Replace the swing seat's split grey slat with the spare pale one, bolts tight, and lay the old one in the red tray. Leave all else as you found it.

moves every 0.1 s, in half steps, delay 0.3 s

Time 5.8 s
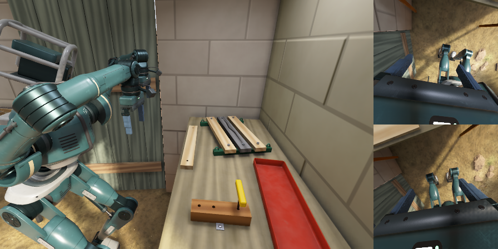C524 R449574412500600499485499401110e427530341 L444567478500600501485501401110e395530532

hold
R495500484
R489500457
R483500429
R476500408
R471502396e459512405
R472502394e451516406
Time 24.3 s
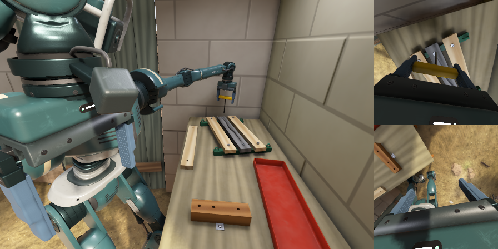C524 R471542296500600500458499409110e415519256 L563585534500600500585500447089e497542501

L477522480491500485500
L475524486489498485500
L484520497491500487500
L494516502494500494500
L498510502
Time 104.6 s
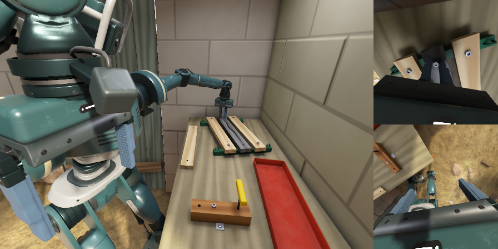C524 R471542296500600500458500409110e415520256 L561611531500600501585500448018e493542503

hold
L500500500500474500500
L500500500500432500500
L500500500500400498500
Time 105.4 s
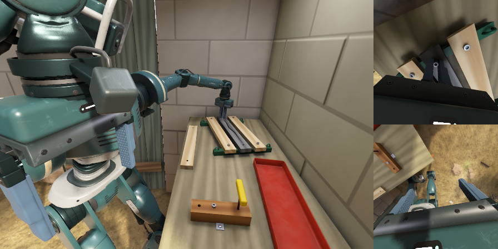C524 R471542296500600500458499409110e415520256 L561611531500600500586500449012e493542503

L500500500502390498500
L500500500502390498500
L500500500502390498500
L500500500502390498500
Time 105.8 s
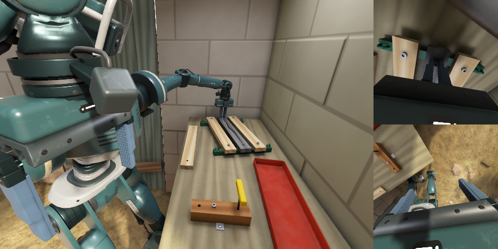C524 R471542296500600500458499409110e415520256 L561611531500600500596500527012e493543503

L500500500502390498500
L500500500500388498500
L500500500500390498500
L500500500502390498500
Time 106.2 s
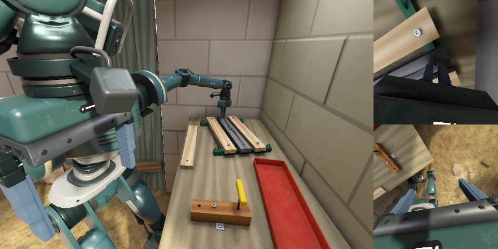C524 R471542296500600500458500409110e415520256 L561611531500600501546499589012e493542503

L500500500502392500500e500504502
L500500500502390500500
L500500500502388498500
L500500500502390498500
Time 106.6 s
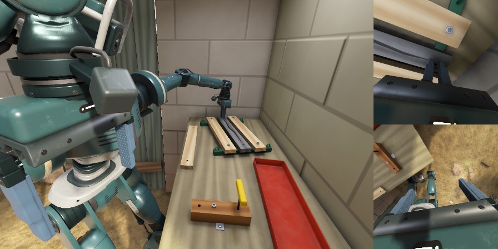C524 R471542296500600500458500409110e415520256 L561611531501600500466500594012e493542503

L500500500502392498500
L500500500500390500500
L500500500500390500500
L500500500502390498500
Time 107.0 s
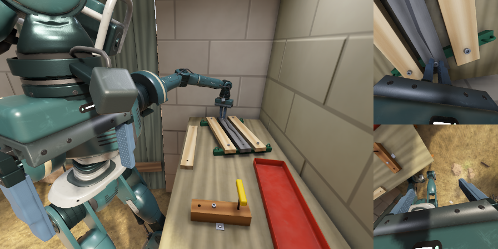C524 R471542296500600500458500409110e415520256 L561611531501600501413500548012e493542503

L500500500502390498500
L500498500500414498500
L500494500500458500500
L500492500
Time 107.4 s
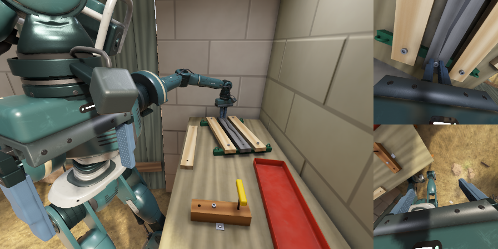C524 R471542296500600500458499409110e415520256 L561611531500600501408501460012e493542503

hold
hold
hold
L500488500
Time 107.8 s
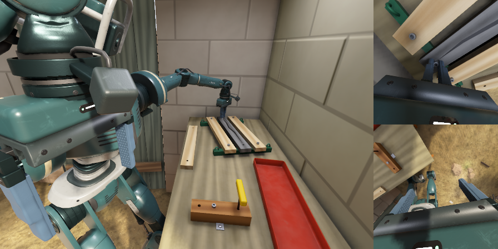C524 R471542296500600500458500409110e415520256 L561610531500600501430501428012e493542503

L500474500
L500464500
L498460496500502500500
L496458472500518500500
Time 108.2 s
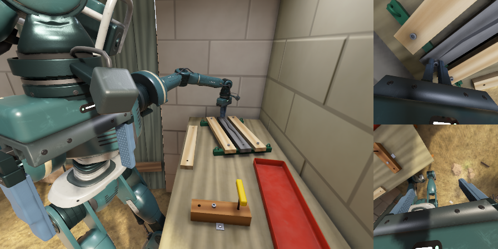C524 R471542296500600500458499409110e415520256 L561609531500600501430501428012e493541503

L492460441500538500500
L487474407498560500500
L482490384498574502500
L477500372498582502500
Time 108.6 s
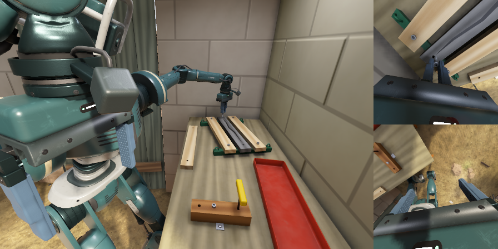C524 R471542296500600499458499409110e415520256 L560599527500600501424501435012e490538504

L477500370498584502500
L475500370498584502500e490500503
L473500370498584500500
L473500372498584500500
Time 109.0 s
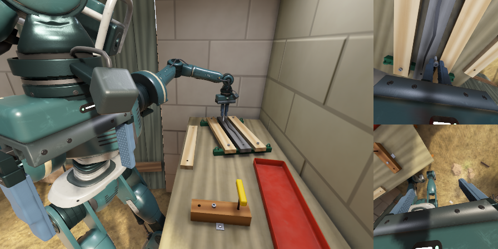C524 R471542296500600499458499409110e415520256 L556597502500600501401500485012e483529505

L471500372498584502500
L471500372498582502500
L469500371498582502500
L467500373498584502500
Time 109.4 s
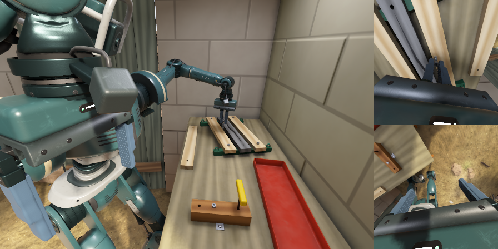C524 R471542296500600499458499409110e415520256 L551597477501600501408500540012e483530505

L465500375498584500500
L465500373498584500500
L465500373500582500500
L461500373500582500500e588592418
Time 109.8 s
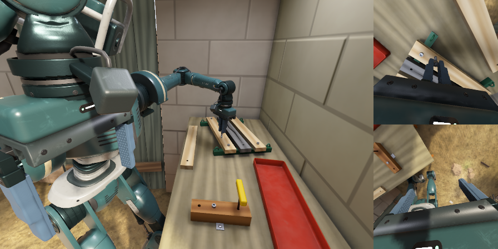C524 R471542296500600499458499409110e415520256 L543597447500600501456499590012e492540503

L459500373500582502500e587566404
L457500373498584502500e581532402
L457500375498584500500e578500397
L455500376498582500500e572476393
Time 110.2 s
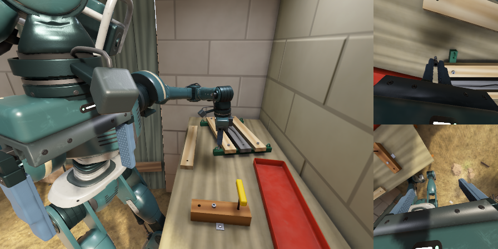C524 R471542296500600499458499409110e415520256 L535598420501600501517499599012e510561490

L453500376500582502500e566460386
L453500376500584502500e555464380
L451500378498584502500e539472372
L450502380498582502500e525476371
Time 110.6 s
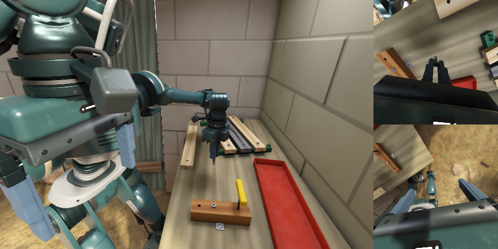C524 R471542296500600499458499409110e415520256 L527598396501600501566499575012e527563467

L452504384498578502500e513482377
L459514407498564502500e499502398
L469524432498546502500
L485528463498524500500
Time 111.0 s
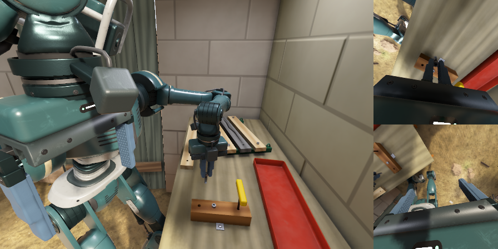C524 R471542296500600499458499409110e416520256 L515598367501600501599499515012e536555440

L495522488
L500512500
L500504502
hold
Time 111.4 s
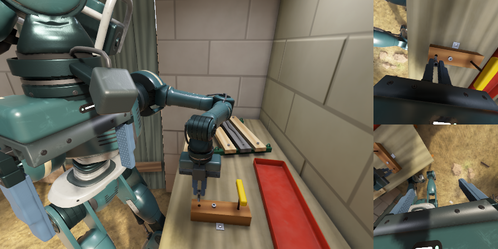C524 R471542296500600500458499409110e415520256 L510603354501600501599499486012e536557423

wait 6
L502500500
hold
hold
hold
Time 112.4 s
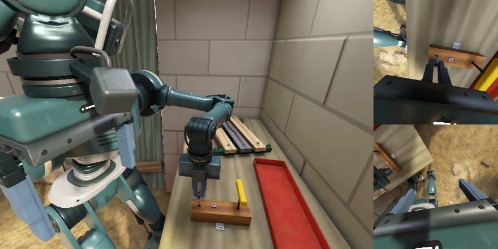C524 R471542296500600500458500409110e415520256 L510603354501600500599499486012e536557423

L504504498
L506510496
L504512498500500502500
L500510500
L500508500
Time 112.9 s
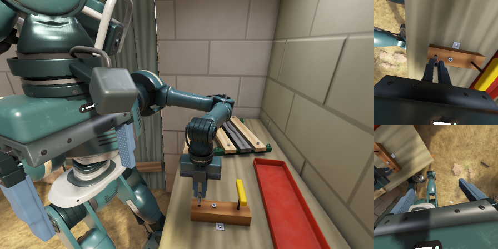C524 R471542296500600500458500409110e415520256 L511604354501600500599499486012e536558423

L500506500
L500504500
hold
hold
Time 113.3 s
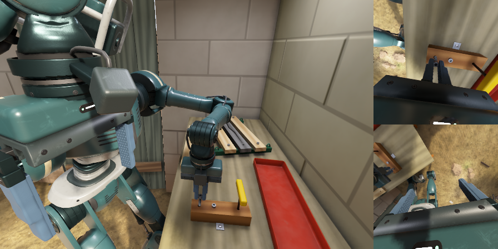C524 R471542296500600500458499409110e415520256 L511606354500600500599500486012e535559424

hold
L500508500
L500518500
L500522500
L500522500
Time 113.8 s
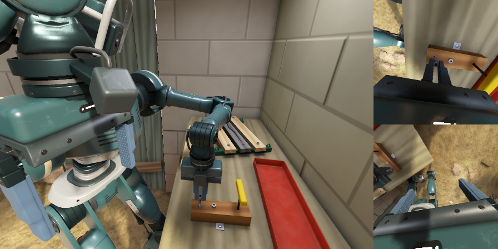C524 R471542296500600500458500409110e415520256 L511607354500600500599500486012e535559424

L498522500
L500518500
L500514500
L500510500
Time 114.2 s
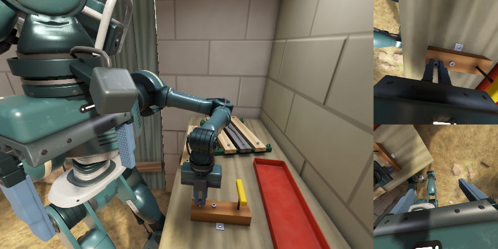C524 R471542296500600500458500409110e415520256 L511612354500600500599500486012e535561424

hold
hold
hold
L500500500500500500510
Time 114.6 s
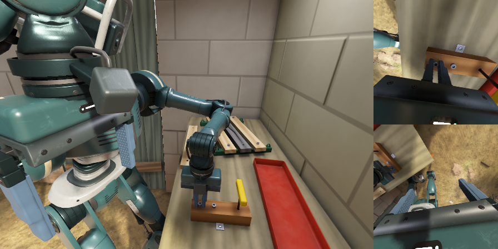C524 R471542296500600500458499409110e415520256 L511614354500600500599500486012e535563424

L500500500500500500509
hold
hold
hold
hold
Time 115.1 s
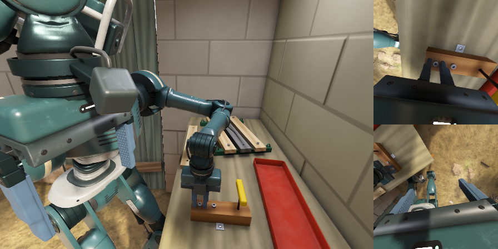C524 R471542296500600500458500409110e415520256 L511614354500600500599500486021e535563424

L500488500
L500476502500500500540
L507470517500500500540
L518470535500498500540
L529478566500496500534
L539488593500496500500
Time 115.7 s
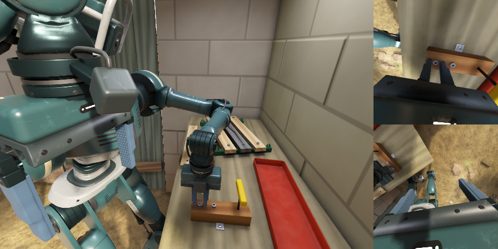C524 R471542296500600500458500409110e415520256 L511612354500600500599500486023e535562424

L546492610500494500500
L548494616502494500500
L548494614502494500500
L548496612502494500500
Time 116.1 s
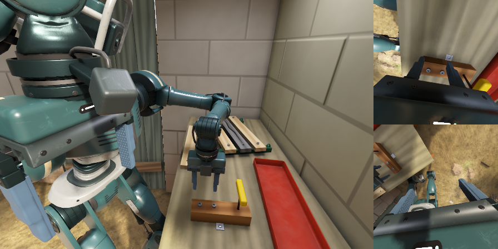C524 R471542296500600500458500409110e415520256 L517607367500600500599500488059e536559439

L548496614502494500500
L550494616502494500500
L550494616500494500500
L548496614500494500500
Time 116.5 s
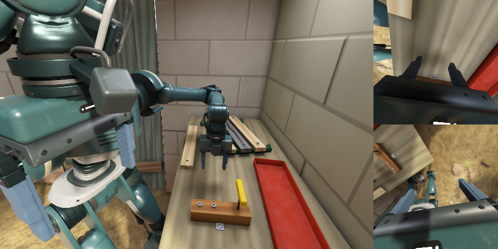C524 R471542296500600500458500409110e415520256 L527606392500600500600500493066e529556466

L548496616502494500500
L548494614502494500500
L548494614502494500500
L548494616502494500500
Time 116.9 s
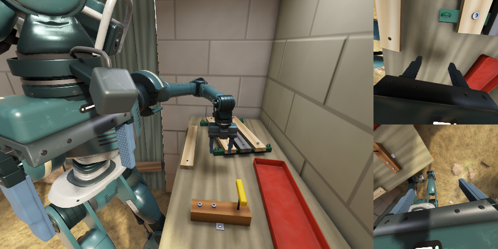C524 R471542296500600500458500409110e415520256 L537604417500600500600500498066e514551488

L550494616502494500500
L550494614500494500500
L548496614500494498500
L548496616502494498500
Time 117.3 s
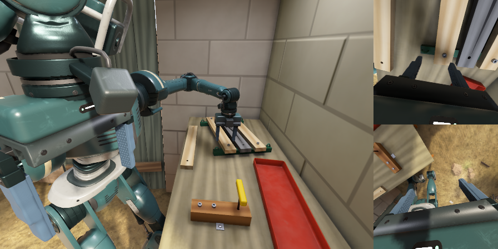C524 R471542296500600500458500409110e415520256 L547603442499600500600501502066e500547499

L546496612502494500500
L545498605502494500500
L536508587502496500500
L526516562500496500500
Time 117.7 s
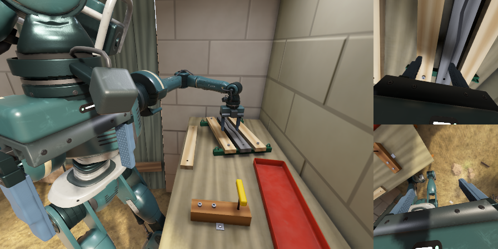C524 R471542296500600500458500409110e415520256 L558602467500600500600500507066e493544503

L514520533
L505520510
L500514500
hold
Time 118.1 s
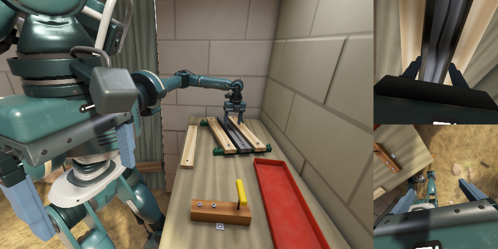C524 R471542296500600500458500409110e415520256 L566603486500600500599500510066e494544503

hold
hold
hold
L498516500
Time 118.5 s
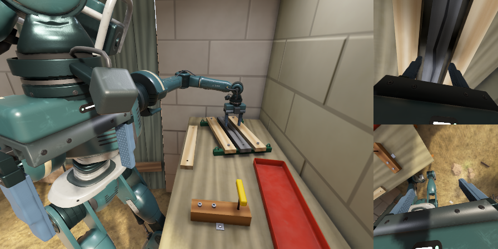C524 R471542296500600500458500409110e415520256 L566606487500600500599500511066e494545503

L496532500500498500500
L496544500
L498544500
L498534502
L498520500
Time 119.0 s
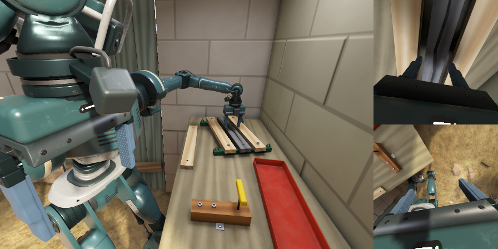C524 R471542296500600500458500409110e415520256 L566609487500600500599500511066e494545503

L500510500
hold
L500500500
L500498500500500500460
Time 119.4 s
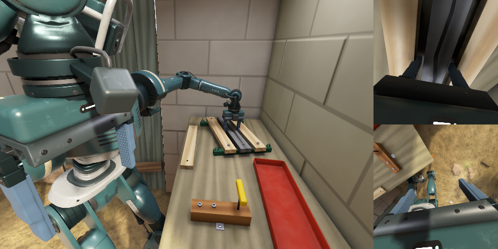C524 R471542296500600500458499409110e415520256 L566616487500600500599500512066e495545502

L500498500500500500460
L500500500500500500460
L500500500500500500490
L500500500500500500490
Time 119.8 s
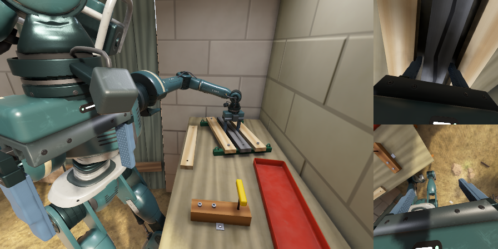C524 R471542296500600500458499409110e415520256 L566617487500600500599500512065e495545502

L500500500500500500490
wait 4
L500490500
L500478500
L500466500
L502462494
L504458474
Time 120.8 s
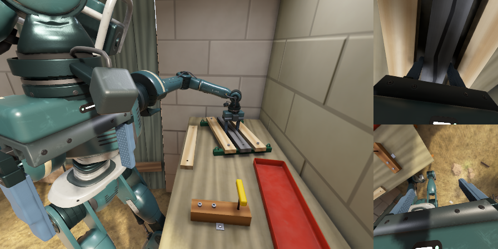C524 R471542296500600500458499409110e415520256 L566617487500600500599500512055e495545502

L506462446500504500500
L510474413500506500500
L512488391500508500500
L513498379500508500500
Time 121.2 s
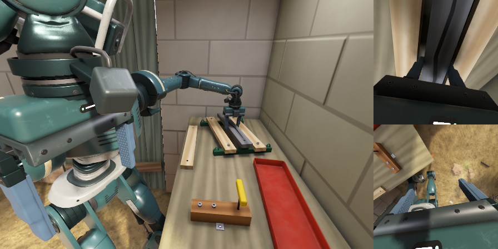C524 R471542296500600499458499409110e415520256 L566609485500600500599500512055e494545503

L513500377500508500500
L513500377498510500500
L515498377498510498500e560518448
L513498379498508498500
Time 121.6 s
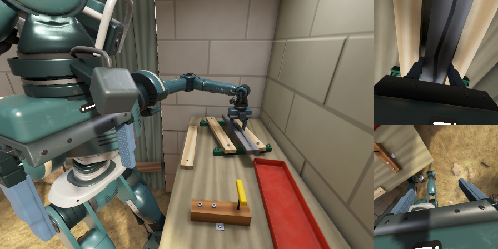C524 R471542296500600499458499409110e415520256 L568606464500600501600500507055e503548498

L513498377500508500500
L513500377500510500500
L513500377498510500500
L511500378498508500500
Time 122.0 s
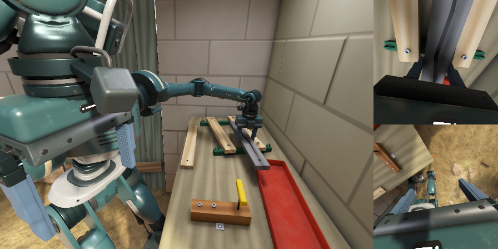C524 R471542296500600499458499409110e415520256 L571606441500600501600500501055e516553486

L513498379500508500500
L513498377500510498500
L513500379500508498500
L513498377498508500500
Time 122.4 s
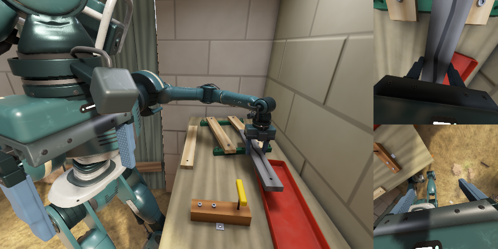C524 R471542296500600499458499409110e415520256 L574606414500600500600500494055e528557468

L513498377498508500500
L511500380498510498500
L510504388500508498500
L510510411500506500500
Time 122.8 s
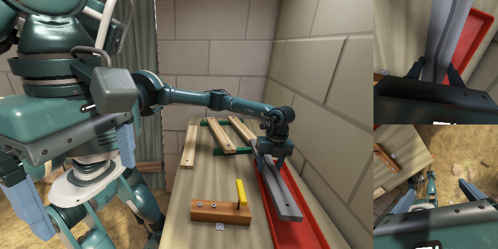C524 R471542296500600499458499409110e415520256 L577606384500600501599501487055e535558445

L507518434500506500500
L504522466
L503518490
L502510500
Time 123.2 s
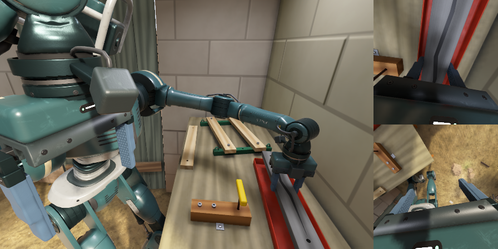C524 R471542296500600499458499409110e415520256 L579607362500600501598500482055e535557420

L500502502
hold
hold
hold
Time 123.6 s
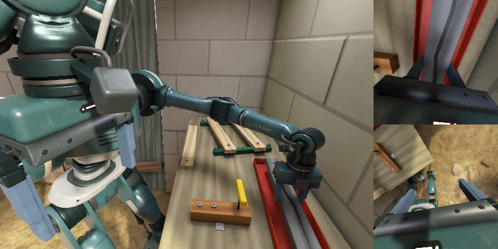C524 R471542296500600499458499409110e415520256 L580611356500600501598500480055e534558414

L504516500500498500500
L506534500
L506544500500498500500
L504542500
L500534500
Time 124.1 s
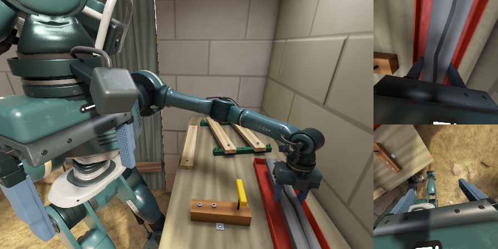C524 R471542296500600500458500409110e415520256 L580613356500600501598500481055e534558414

L500522500
L500510500
hold
hold
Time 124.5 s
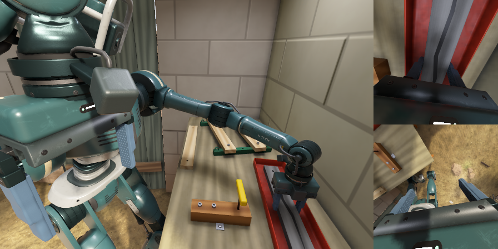C524 R471542296500600500458499409110e415520256 L581622356500600501598500482055e533562412

L502500500
hold
hold
hold
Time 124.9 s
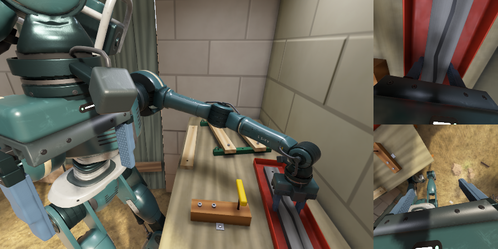C524 R471542296500600499458499409110e415520256 L581622356500600501598500482055e532562412

L498502500500500500514
hold
hold
hold
hold
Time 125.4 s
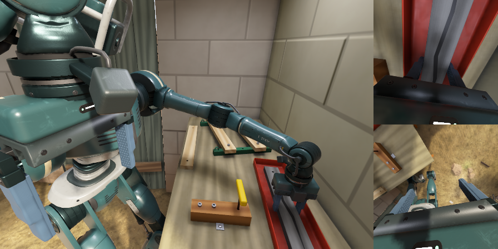C524 R471542296500600500458500409110e415520256 L581622356500600501598500482055e532562412

hold
L500492500
L500486500
L500476500
L498468504498500500508
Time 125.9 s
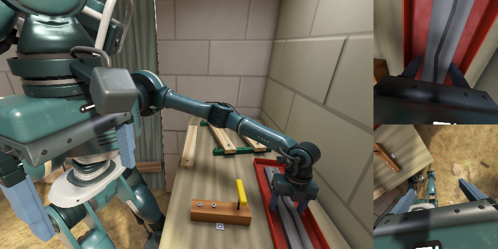C524 R471542296500600500458500409110e415520256 L581622356500600501598500482069e532562412

L490462525
L478462555498498500500
L464470586496498502500
L452482607494498502500
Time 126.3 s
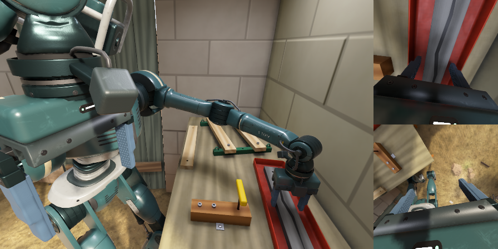C524 R471542296500600500458500409110e415520256 L581616357500600500598500482074e533560414

L444488616494498502500
L440490614494498504500
L438490612494498504500
L436492614496498504500
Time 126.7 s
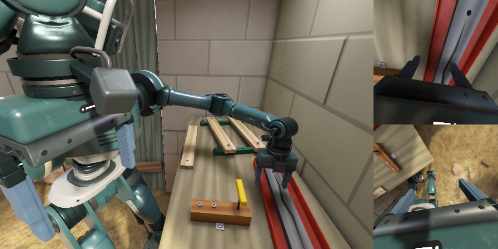C524 R471542296500600500458500409110e415520256 L572611376501600497599499483077e536560439

L432490611496498504500
L430490609494498502500
L426490607494498502500
L424490605494498504500
